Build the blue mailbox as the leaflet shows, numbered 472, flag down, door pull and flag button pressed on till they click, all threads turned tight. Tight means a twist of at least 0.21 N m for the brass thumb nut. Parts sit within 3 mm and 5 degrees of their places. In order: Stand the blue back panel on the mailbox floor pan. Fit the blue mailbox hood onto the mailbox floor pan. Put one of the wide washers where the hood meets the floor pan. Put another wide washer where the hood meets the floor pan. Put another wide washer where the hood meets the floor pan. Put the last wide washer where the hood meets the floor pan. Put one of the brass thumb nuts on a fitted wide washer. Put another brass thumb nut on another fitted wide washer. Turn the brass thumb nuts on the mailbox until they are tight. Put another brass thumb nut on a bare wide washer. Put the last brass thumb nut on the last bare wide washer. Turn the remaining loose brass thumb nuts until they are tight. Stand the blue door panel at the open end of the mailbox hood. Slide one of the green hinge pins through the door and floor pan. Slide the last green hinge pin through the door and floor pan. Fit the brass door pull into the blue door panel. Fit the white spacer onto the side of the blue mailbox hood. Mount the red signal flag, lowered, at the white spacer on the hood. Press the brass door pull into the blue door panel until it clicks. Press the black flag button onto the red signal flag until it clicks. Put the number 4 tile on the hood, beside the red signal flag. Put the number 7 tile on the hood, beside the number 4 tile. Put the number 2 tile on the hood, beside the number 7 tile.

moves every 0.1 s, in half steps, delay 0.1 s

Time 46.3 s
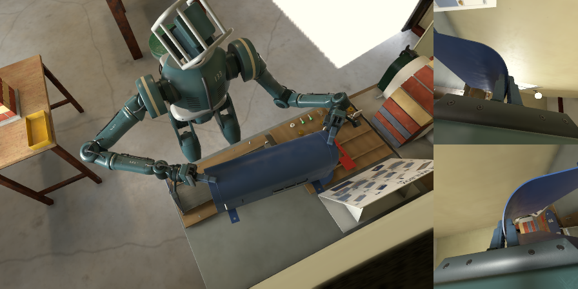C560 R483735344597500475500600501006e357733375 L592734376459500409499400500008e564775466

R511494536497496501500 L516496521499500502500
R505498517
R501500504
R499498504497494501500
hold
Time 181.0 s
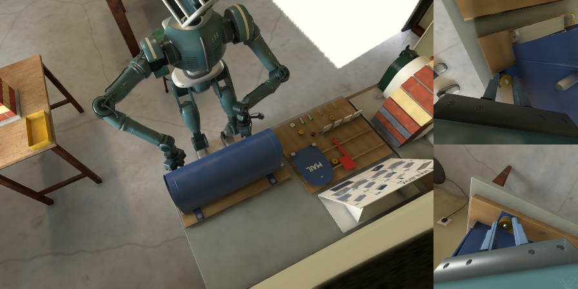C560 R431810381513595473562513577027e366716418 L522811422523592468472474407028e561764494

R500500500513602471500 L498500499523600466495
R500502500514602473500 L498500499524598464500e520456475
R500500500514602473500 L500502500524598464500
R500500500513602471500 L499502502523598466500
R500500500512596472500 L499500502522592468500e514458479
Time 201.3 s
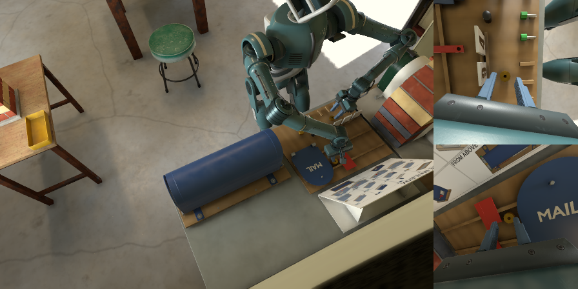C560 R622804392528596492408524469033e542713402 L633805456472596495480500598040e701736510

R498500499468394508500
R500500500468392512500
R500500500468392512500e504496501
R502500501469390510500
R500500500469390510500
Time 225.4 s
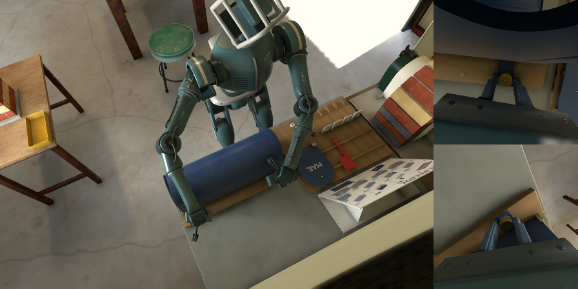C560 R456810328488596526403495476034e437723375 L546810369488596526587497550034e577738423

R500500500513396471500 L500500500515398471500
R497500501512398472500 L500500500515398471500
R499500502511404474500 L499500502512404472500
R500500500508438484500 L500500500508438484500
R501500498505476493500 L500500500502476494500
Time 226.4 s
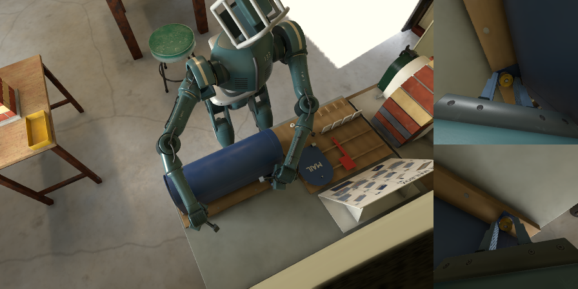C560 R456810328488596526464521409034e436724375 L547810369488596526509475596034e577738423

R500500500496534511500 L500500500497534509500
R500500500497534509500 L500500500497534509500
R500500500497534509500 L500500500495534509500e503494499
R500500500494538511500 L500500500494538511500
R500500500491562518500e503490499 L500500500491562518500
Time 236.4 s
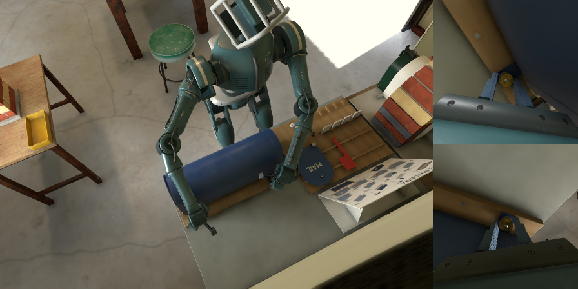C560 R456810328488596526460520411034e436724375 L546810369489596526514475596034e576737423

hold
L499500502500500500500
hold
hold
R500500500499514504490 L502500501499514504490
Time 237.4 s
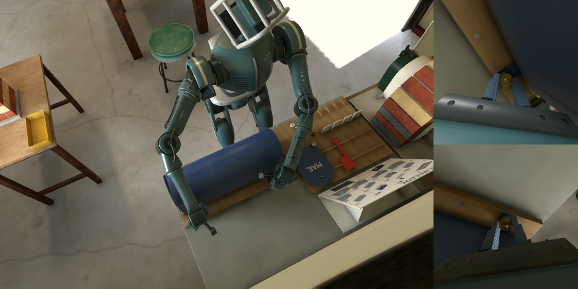C560 R456810328488596526441514421027e436724375 L546810369488596527535479591027e576737423

R500500500494562517500 L500500500491560518500
R500500500489586524500 L500500500489586524500
R500500500488598528500e505490498 L500500500488600528500
R500500500487602529500 L500500500487602529500
R500498500487602529500 L500500500485602529500
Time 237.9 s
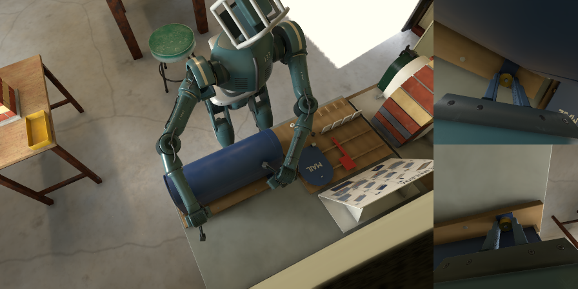C560 R455810328488596526403495476026e437723375 L546810369488596527587497549026e576738423

R500500500488596528500 L502498501486596527500e507494498
R500500500491562518500 L502498501491562518500
R500500500497520508510 L502500501498518506510
R500500500505464491507 L502500501506464489507
R500500500510420478500 L500500500510422478500
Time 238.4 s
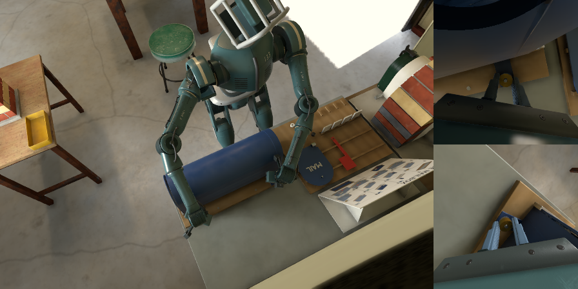C560 R455810328488596526406481528034e437722375 L547810369488596526599512499035e577738423

R500500500512402472500 L498500499512402472500
R500500500512398472500 L500500500512398472500
R500500500513398471500 L500500500514396473500e501496498
R499500502513398471500 L500500500514396473500
R500500500512398472500 L501500498513398471500
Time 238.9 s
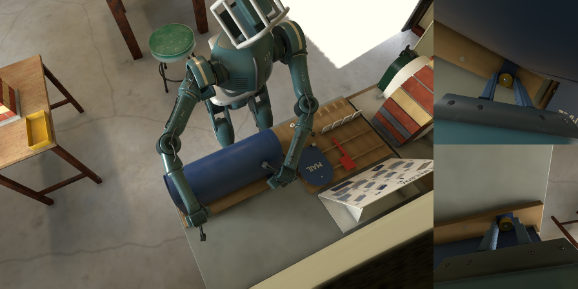C560 R456810328488596526414503450034e437724375 L547810369488596526569489571034e577738423

R500500500511410476490 L500500500511412474490
R500500500504478495500 L499500502504480495500
R500500500495554515500e504494499 L500500500495554515500
R500500500489594526500 L500500500489594526500
R500500500485602529500 L500500500485602529500
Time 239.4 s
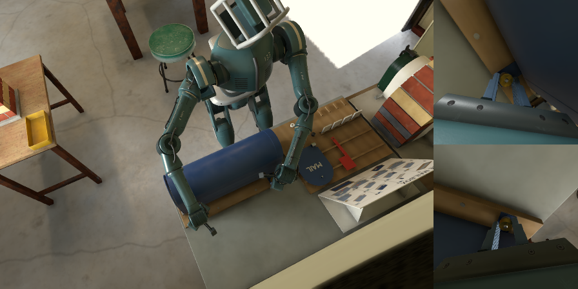C560 R455810328488596526431511428027e437724375 L547810369488596527547481586028e576738423

R500500500487604529500 L500500500485602529500e505498498
R500500500487604529500 L500500500487602529500
R500498500487602529500 L500500500488602528500
R500500500488594528500 L500500500489596526500
R500500500491562518500 L502500501491562518500
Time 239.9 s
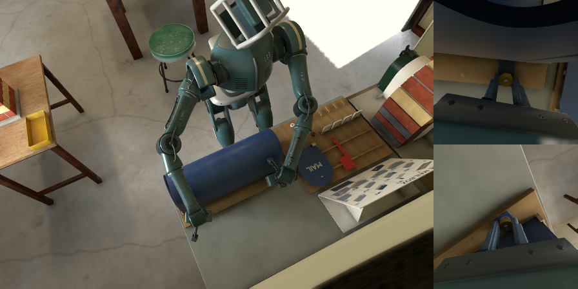C560 R455810328488596526402484513027e437723375 L546810369489596527599508514027e575738423

R500500500498518506510e505492498 L502500501497518508507
R500500500503464491507 L502500501503464491500e507494498
R501500498509422480500 L502500501510422478500
R500500500512402472500 L500500500512402472500
R500502500515396471500 L497502501514396473500
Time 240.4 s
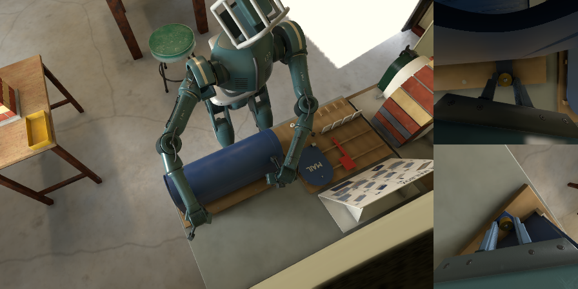C560 R456810328488596526401489494034e437723375 L547810369488596526595503532034e576738423

R500500500513396471500 L500500500514396473500
R500500500513396471500 L500500500513396471500
R499500502512398472500 L500500500513398471500e499494496
R500500500511412476490 L500500500513412475490
R500500500502480494500 L501498498504480495500
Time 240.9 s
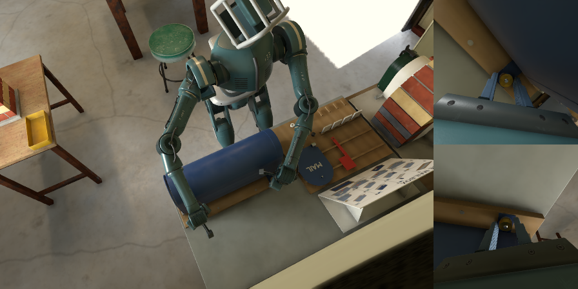C560 R456810328488596526446515417034e436724375 L546810369488596526529478593033e576737423

R500500500495554515500 L498500499492554516500
R500500500489594526500 L498500499486594527500
R500500500487602529500 L497500501485602529500
R500500500485604529500e503490497 L500500500488602528500
R500500500487604529500 L499500502488602528500
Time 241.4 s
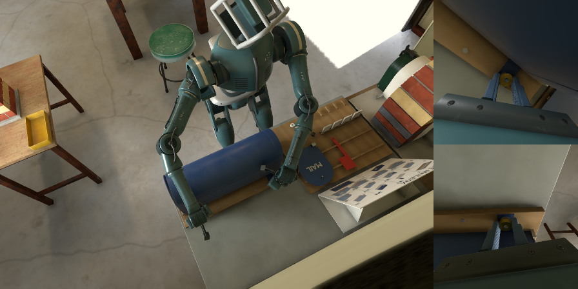C560 R455810328488596526409500458026e437723375 L546810369488596526576492564027e576738423

R500500500488602528500 L499500502487602529500e503496499
R500500500488594528500 L500500500488596528500
R500498500491560518500 L502500501491562518500
R500498500497524508500 L502500501497524508500
L502500501499504502500
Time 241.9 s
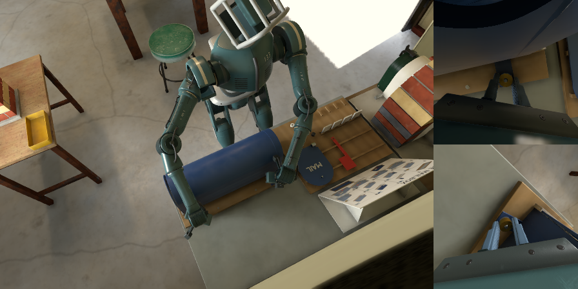C560 R455811328488596526407481530027e437722375 L546810369488596526599513496027e576738423

hold
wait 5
R502498501
hold
hold
R502498501501486496507 L502500501501486496507
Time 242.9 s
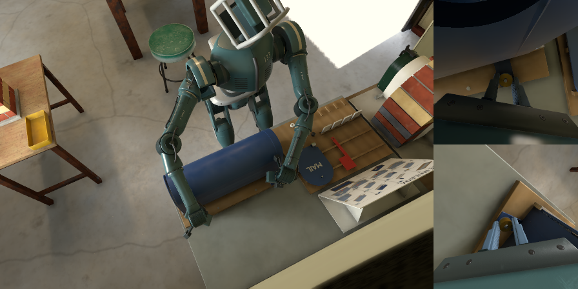C560 R455811328488596526407480531027e437722375 L546810369488596526599513495027e577738423

R502498501503472492500 L502500501505472493500
R500498500505466491500 L500500500505466491500
R497500501505466491500 L498500499505466491500
R498500499503466491500 L498500499503466491500
R500500500503462491500 L500500500504462489500
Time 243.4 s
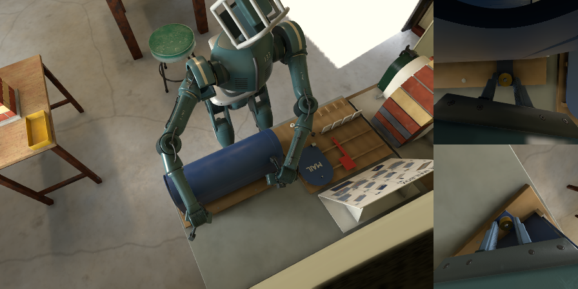C560 R456810328488596526401486506034e437723375 L547810369488596526598507521034e576738423

R500500500508440484500 L500500500509440482500
R500502500511414476500 L500500500513414477500e498492499
R500502500512402472500 L499500502512402472500
R499500502513398471500 L500498500513398471500
R499500502515398471500 L500500500514398473500
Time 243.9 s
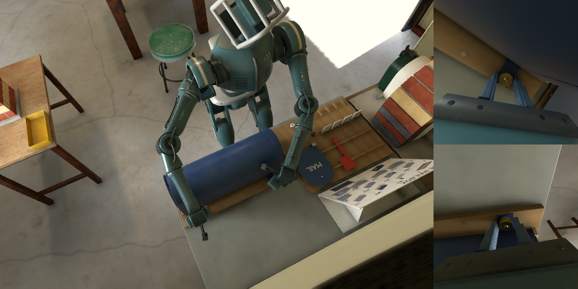C560 R456810328488596526419506442034e436724375 L546810369488596526562486577034e577737423

R498500499511412476490e503496497 L500500500513412477491
R501500498502480494500 L500500500502480494500
R500498500493554514500 L500500500493554514500
R500500500489594526500 L498500499489594526500
R500500500487602529500 L500500500487602529500
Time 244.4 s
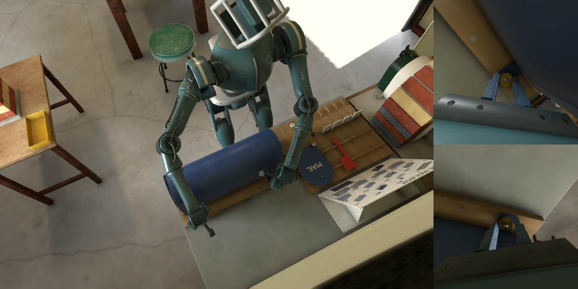C560 R455810328488596526424508435034e436723375 L547810369488596527555484582028e576738423

R500500500487602529500 L499500502485604529496e507496498
R500500500487602529500 L499500502485602529500
R500500500487602529500 L499500502488602528500
R500498500488596528500 L501500503489596526500
R500500500491562518500 L502500501491562518500
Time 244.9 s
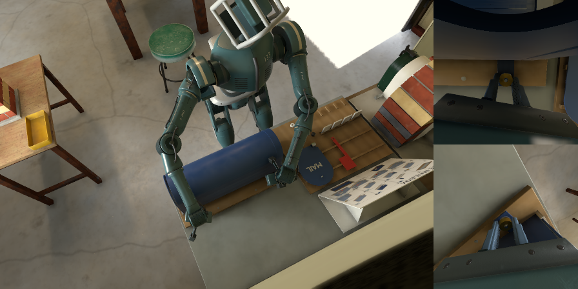C560 R455810328488596526404483521027e437723375 L546810369489596526599510506027e576738423

R500500500498518506510 L502500501498520506510
R500500500505464491507 L502500501505464491507
R500500500509422480500 L500500500512422479500e498496499
R500500500512400472500 L500500500514400473500
R500500500513398471500e500500500 L500500500512398472500
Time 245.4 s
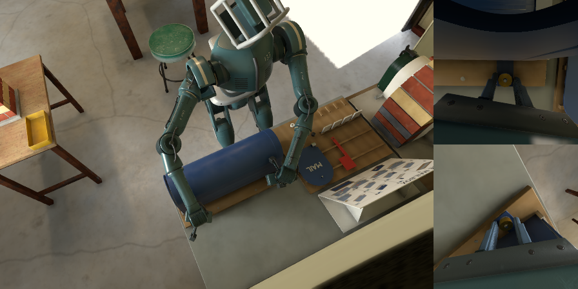C560 R456810328488596526402492484034e437723375 L547810369488596527591500541034e576738423

R500500500513398471500 L500500500512398472500
R500500500513396471500 L500500500513396471500
R499502502512398472500 L498500499515396471500
R500500500511412476490 L500500500513410475490
R500498500504480495500 L500500500502480494500e501494496
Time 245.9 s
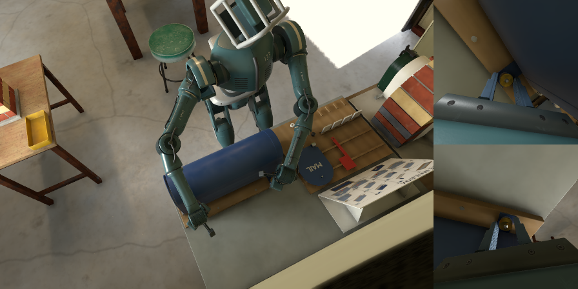C560 R456810328488596526446515417034e436724375 L546810369488596526528478593034e576738423

R500498500495554515500 L499500502492556516500
R500500500489594526500 L500500500488594528500
R500500500485602529500 L500500500488602528500
R499500502487602529500e506490496 L500500500486604527500
R500500500487602529500 L500500500485604529500
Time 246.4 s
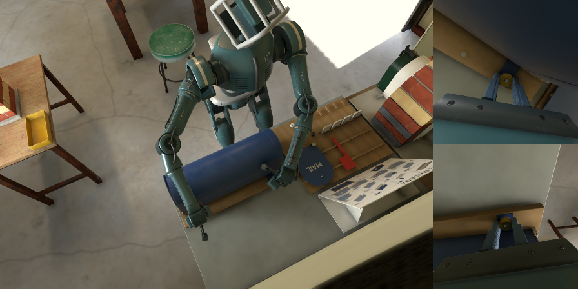C560 R455810328488596526406497467026e437723375 L546810369488596527582494557026e576738423

R500498500487604529500 L500500500487602529500
R500498500488596528500 L502498501488596528500
R500498500491562518500 L502498501491562518500
R500500500497518508510 L502500501498518506510
R500500500505464491507 L502500501505464491507e501492498
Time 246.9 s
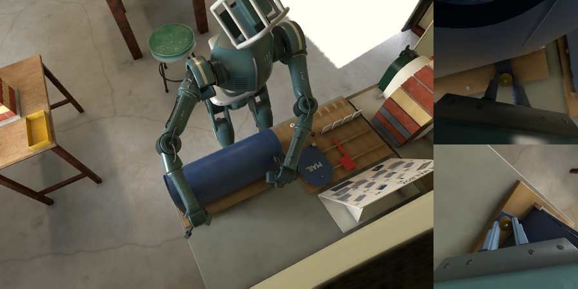C560 R455810328488596526407480530029e437722375 L547810369488596526599513497033e576739423

R500500500510422478500 L500500500510422478500
R500500500512402472500 L500500500512402472500
R500500500512398472500 L497500501512398472500
R502500501513396471500 L500500500512398472500
R499500502513396471500 L501500498515396471500
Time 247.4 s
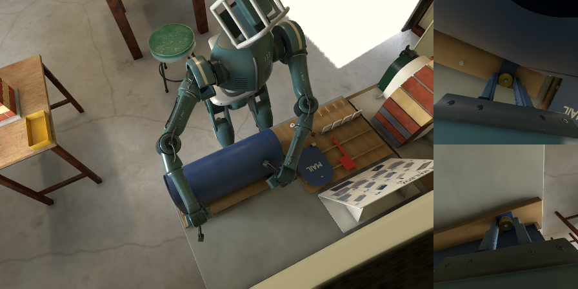C560 R456810328488596526414503449034e437723375 L546810369488596526570489571034e577738423

R498500499513398471500 L500500500515396471500e497494497
R500500500511404474500 L499500502514404473500
R500500500508438484500 L500500500508440484500
L500500500502476494500
hold
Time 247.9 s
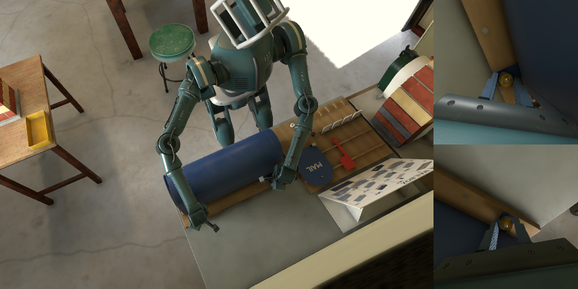C560 R455810328488596526464520409034e436724376 L546810369488596526509475596034e577738423

hold
hold
hold
R500502500
hold
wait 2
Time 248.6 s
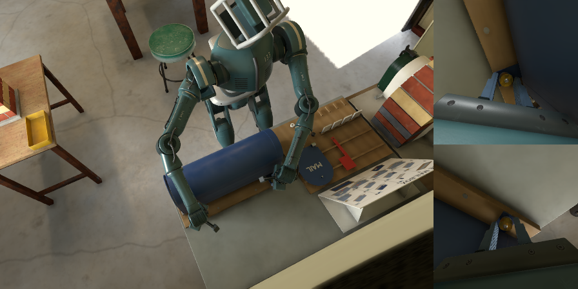C560 R455810328488596526463520409034e436725375 L547810369488596526509475596034e577738423

R500500500499514504490 L500500500499514504490
R500500500497526508500e505492498 L500500500497528508500
R500500500497532509500 L500500500497534509500
R500500500495534509500 L500500500495534509500
R500500500495534509500 L500500500495534509500
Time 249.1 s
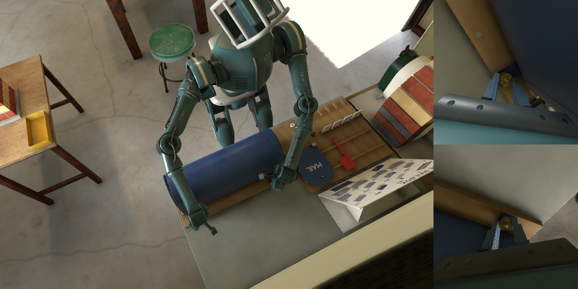C560 R455811328488596526444515419027e437724375 L547810369488596526532479592028e576738423

R500500500496538511500 L500500500494538511500
R500500500493562519500 L500500500492560516500
R500500500489586526500 L500500500489586524500
R500500500486598527500 L500500500488600528500
R500500500486602527500 L500500500487602529500e500496500
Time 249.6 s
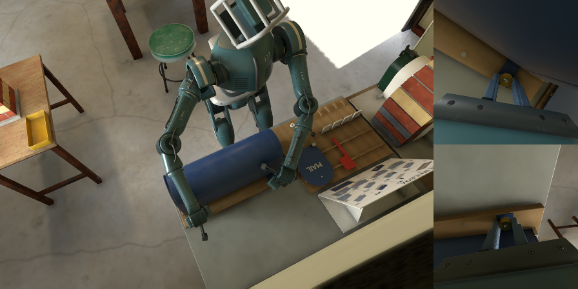C560 R455811328488596526406497467026e437723375 L546810369488596526582495557026e576738423

R500500500487604529500 L500500500487602529500
R500498500488596528500 L500498500486596527500
R500500500493562519500 L502498501492562516500
R500500500498518506510 L502498501498520506510
R500500500505464491507 L502500501505464491507
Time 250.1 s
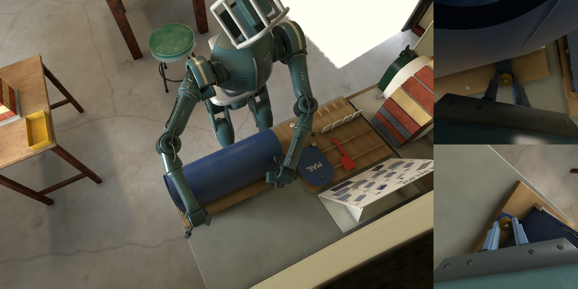C560 R455811328489596526407481530029e437723375 L546810369489596526599513496030e576738423

R500500500509422480500 L500500500509420480500
R500500500512402472500 L500500500512400472500e503498499
R500500500513398471500 L500500500515398471500
R500500500513396471500e500498500 L500500500515398471500
R500500500512396472500 L500500500512398472500
